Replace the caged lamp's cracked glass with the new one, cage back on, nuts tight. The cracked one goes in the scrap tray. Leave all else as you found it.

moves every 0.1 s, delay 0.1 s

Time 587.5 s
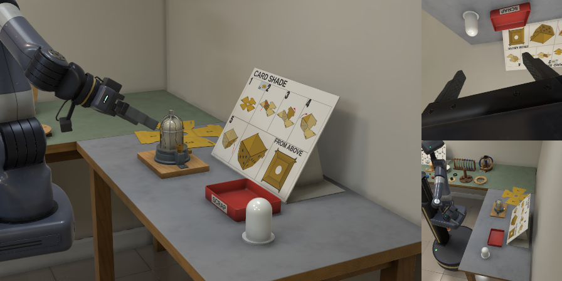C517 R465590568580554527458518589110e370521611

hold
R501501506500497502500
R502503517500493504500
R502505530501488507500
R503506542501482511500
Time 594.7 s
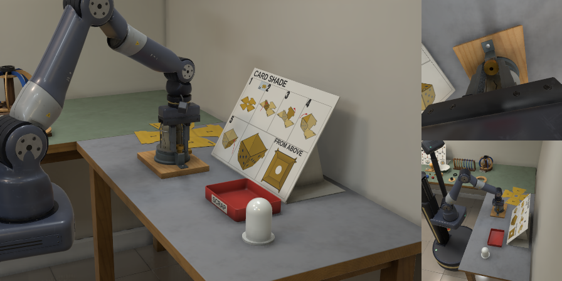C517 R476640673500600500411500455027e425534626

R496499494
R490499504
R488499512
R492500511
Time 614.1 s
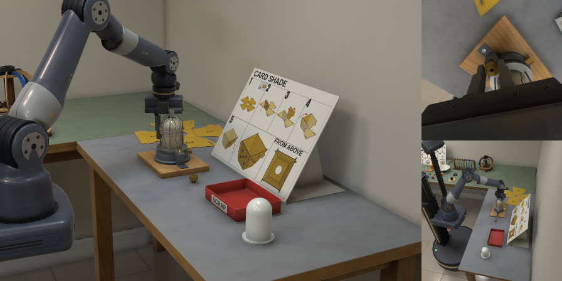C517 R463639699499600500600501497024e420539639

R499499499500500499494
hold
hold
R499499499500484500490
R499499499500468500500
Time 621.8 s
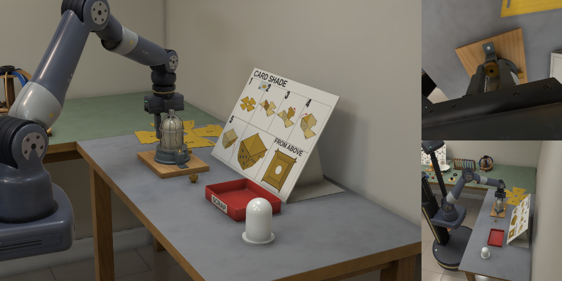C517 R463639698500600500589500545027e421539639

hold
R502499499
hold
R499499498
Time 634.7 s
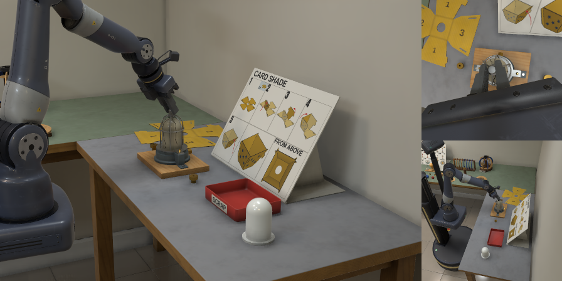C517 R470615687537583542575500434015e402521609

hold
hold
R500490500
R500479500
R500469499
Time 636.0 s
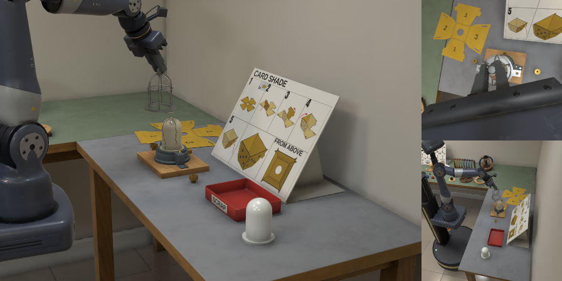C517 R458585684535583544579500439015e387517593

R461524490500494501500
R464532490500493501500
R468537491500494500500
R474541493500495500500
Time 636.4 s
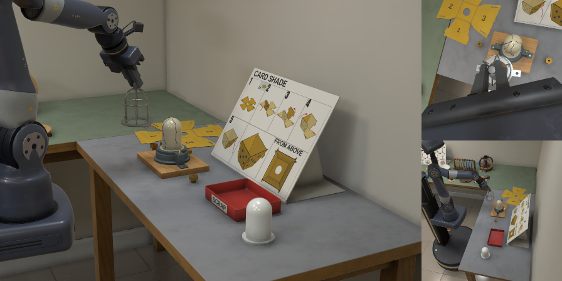C517 R442598680531582548584500446015e383518586

R480544494500496501500
R487543495500497501500
R491541496
R495533498
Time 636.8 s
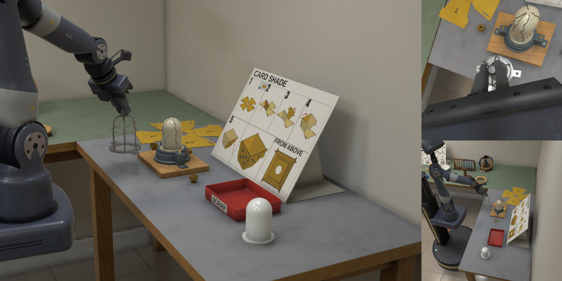C517 R436618679528582549587500450015e386517592

R498522499
R500515498
R501510499
R500510499
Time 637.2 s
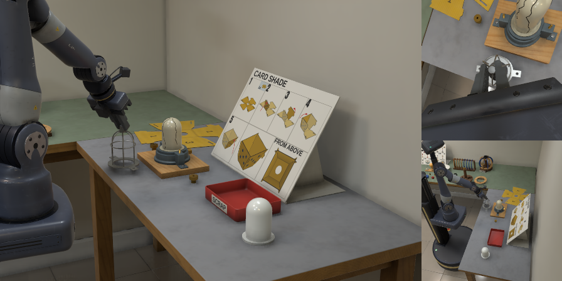C517 R435626678528583549587500450015e390518598

R500509499
hold
R500500499
hold
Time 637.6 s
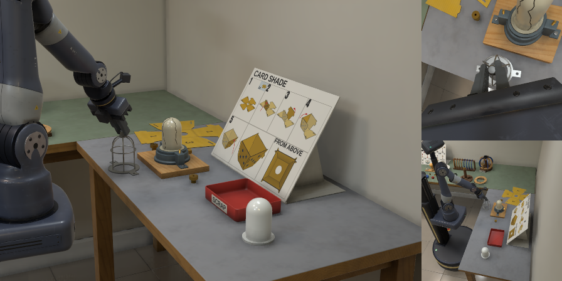C517 R435628678528583549587500450015e391518600

hold
R500500499500499500510
hold
R500500499500500500500
hold
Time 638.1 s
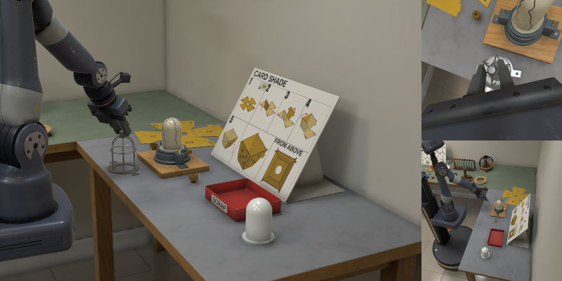C517 R435628678527583549587500451025e391518600

R499496498500500500515
R497489494
R498483490500501500500
R502479489500502500500
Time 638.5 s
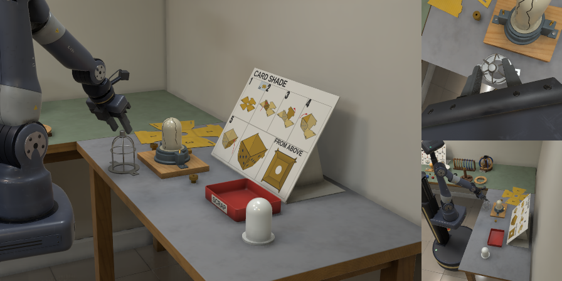C517 R434624676528583549587500450040e388517594

R513479493500504500540
R526480497500507500540
R537483500500509500540
R543487503500509500534
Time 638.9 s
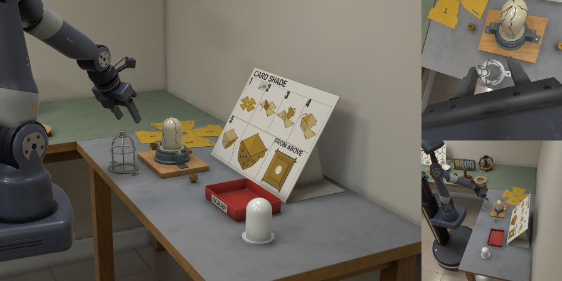C517 R445616675532583546582500442067e386517592

R543492506500508500500
R538498508500507500500
R528505508
R518509507500502499500
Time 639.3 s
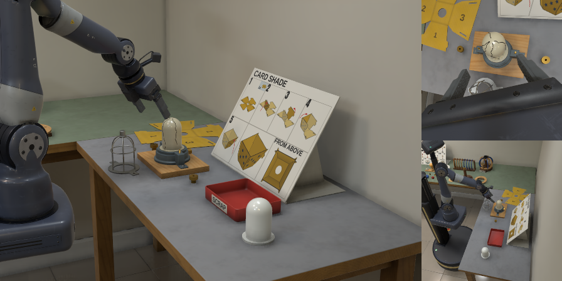C517 R461615678536583543576501435092e394518601

R509508504
hold
R500500500
hold
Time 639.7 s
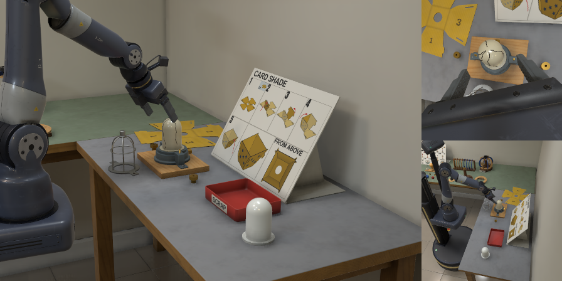C517 R463617680537583542575500434092e396519603

hold
R503506502500500500482
R506513506
R509519509
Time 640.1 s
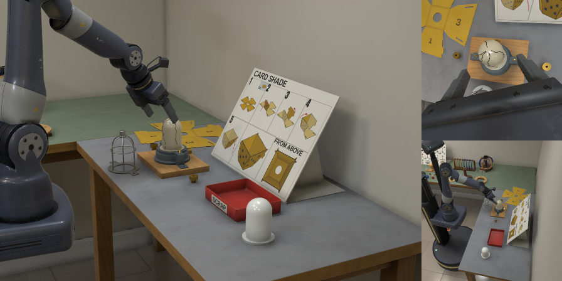C517 R464620681537583542575500434092e399519606

R511523512
R512526513
R511525512
R509519509
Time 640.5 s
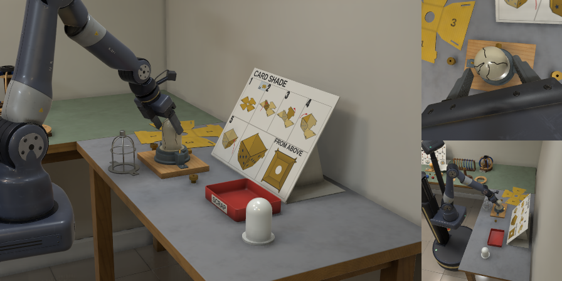C517 R469631687537583542575500434074e408523616

R506513506
R503506503
hold
R500499499
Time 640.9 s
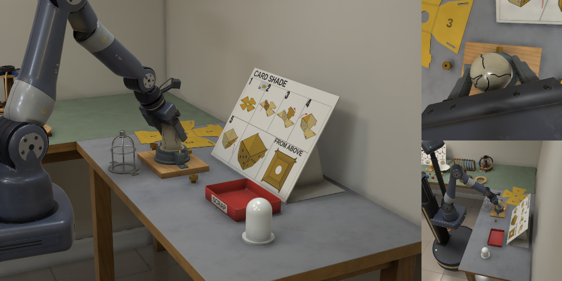C517 R471634689537583542575500434074e411525620

R500499499500500500480
hold
hold
hold
hold
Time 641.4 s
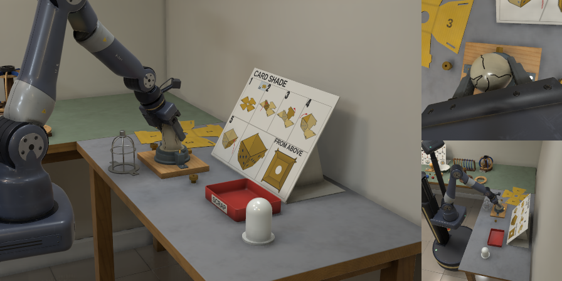C517 R471634689537583542575500434057e411525620

hold
R499499499500500500495
hold
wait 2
R500489499
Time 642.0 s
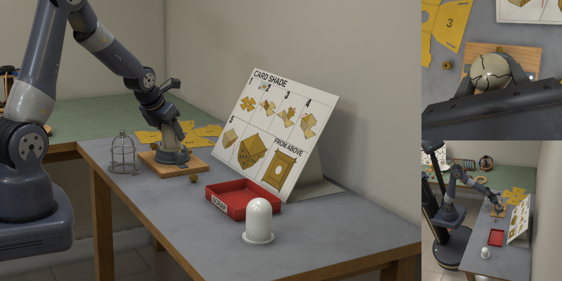C517 R471634689537583542575500434057e411525620

R500478499
R500469499
R501465498
R504459494500502500500
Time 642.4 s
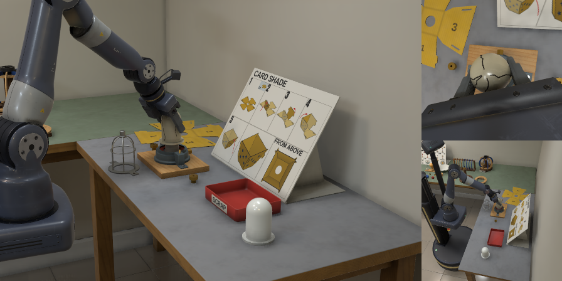C517 R471624689537583542575500434057e405522614

R508456487500504500500
R516463474500506500500
R524473463500509500500
R528486457500512500500
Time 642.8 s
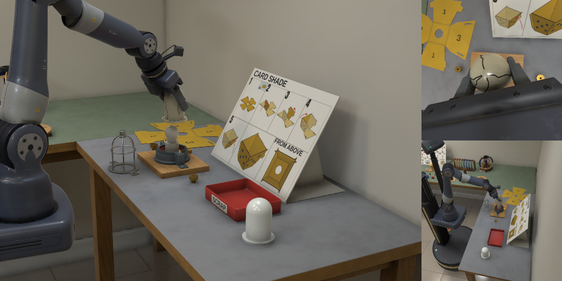C517 R476608680540583539570500429057e400519604

R529495453500513500500
R529502452500513499500
R530506452500513499500
R530510453500513500500
